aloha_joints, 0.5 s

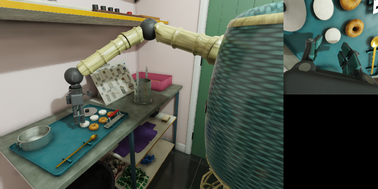R joints 109 17 54 87 -68 -59 6, 821 24 62, 4 6 -100, -80 60 0, 59. Torso joints 609. Base. Camera 193 504 471, 42 -83 -37, -90 -44 -3
[1.898, 0.290, 0.950, 1.511, -1.195, -1.026, 0.104, 0.53, 0.609, 0.000, 0.000, 0.000]

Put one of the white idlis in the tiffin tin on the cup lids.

[1.882, 0.283, 0.935, 1.506, -1.203, -1.003, 0.106, 0.53, 0.609, 0.000, 0.000, 0.000]
